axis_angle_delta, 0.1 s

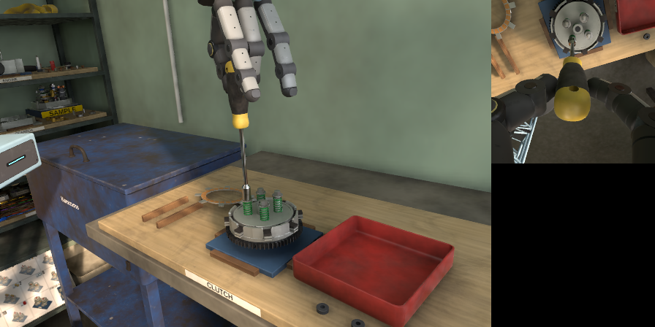R 674 -4 305, 0 -1 -100, 51 -86 1, 26, tips 0 -27 175, 30 94 177, 0 23 177, -30 102 174. Camera 723 -590 371, -7 94 -32, 100 5 -7

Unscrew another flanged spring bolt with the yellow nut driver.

position: 0.0 0.1 0.0; rotation: 0.00 0.00 1.00 22.0; gripper: 1.1; thumb: 0.0 1.2 -0.4; index: 0.0 0.0 0.0; middle: 0.0 -1.8 -0.7; ring: 0.0 0.6 -0.4
